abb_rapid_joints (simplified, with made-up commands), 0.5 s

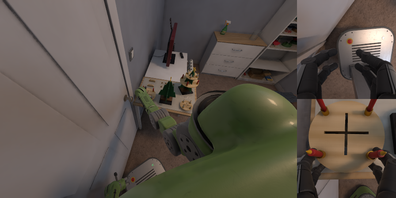R joints 6 17 27 35 -1 -69 155, 648 -335 819, 33 -33 -89, -70 -71 0, 122, tips 19 -72 147, 18 65 146, -18 59 147, -18 -59 147. L joints -3 -34 31 34 18 -33 87, 155 173 550, 5 -8 -100, -11 -99 8, 39, tips 18 28 147, 18 -28 147, -18 -28 147, -18 28 147. Torso joints 803. Base. Head -31 53. Camera 96 -39 1642, 51 -31 -80, -52 -86 0
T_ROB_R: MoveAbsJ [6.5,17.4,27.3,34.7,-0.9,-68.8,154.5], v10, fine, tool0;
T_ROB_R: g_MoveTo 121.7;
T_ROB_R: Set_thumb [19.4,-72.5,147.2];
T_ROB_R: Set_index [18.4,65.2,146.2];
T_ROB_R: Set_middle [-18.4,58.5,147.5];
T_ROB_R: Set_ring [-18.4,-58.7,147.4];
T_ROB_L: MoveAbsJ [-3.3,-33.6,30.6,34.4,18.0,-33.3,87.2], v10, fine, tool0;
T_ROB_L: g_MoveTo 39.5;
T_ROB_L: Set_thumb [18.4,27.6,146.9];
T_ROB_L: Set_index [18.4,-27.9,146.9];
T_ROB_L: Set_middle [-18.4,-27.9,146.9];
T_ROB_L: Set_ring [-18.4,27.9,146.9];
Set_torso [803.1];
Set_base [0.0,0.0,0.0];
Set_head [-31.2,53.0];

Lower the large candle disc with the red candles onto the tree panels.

T_ROB_R: MoveAbsJ [6.8,10.4,36.0,40.7,3.3,-77.0,153.7], v100, fine, tool0;
T_ROB_R: g_MoveTo 106.8;
T_ROB_R: Set_thumb [17.4,-63.5,150.2];
T_ROB_R: Set_index [19.4,48.3,149.2];
T_ROB_R: Set_middle [-18.4,50.3,148.4];
T_ROB_R: Set_ring [-17.4,-48.7,148.4];
T_ROB_L: MoveAbsJ [-3.3,-33.7,30.6,34.4,18.0,-33.2,87.2], v10, fine, tool0;
T_ROB_L: g_MoveTo 39.6;
T_ROB_L: Set_index [18.4,-28.1,147.1];
T_ROB_L: Set_middle [-18.4,-28.1,147.1];
T_ROB_L: Set_ring [-18.4,28.1,147.1];
Set_base [0.0,-0.1,0.0];
Set_head [-31.0,53.1];
